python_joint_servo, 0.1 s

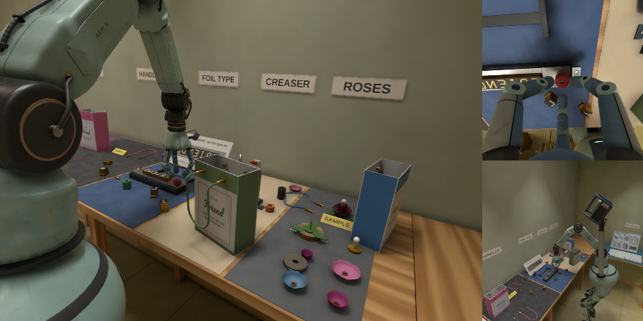R joints -21 34 103 -5 36 148, 450 185 73, 0 0 -100, -55 -84 0, 30, tips 0 -24 146, 20 11 146, -20 12 147. Torso joints 279. Base. Camera -151 -429 396, 82 49 -31, 53 -85 5
arm.servo_j([-0.375, 0.591, 1.792, -0.081, 0.636, 2.586])
arm.gripper.move(0.030)
arm.move_thumb(0.000, -0.024, 0.146)
arm.move_index(0.020, 0.011, 0.146)
arm.move_middle(-0.020, 0.012, 0.147)
torso.move(0.279)
base.move(0.000, 0.000, 0.000)

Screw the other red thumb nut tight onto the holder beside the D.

arm.servo_j([-0.363, 0.533, 1.799, -0.089, 0.644, 2.456])
arm.gripper.move(0.042)
arm.move_thumb(0.000, -0.029, 0.146)
arm.move_index(0.025, 0.014, 0.146)
arm.move_middle(-0.025, 0.015, 0.146)
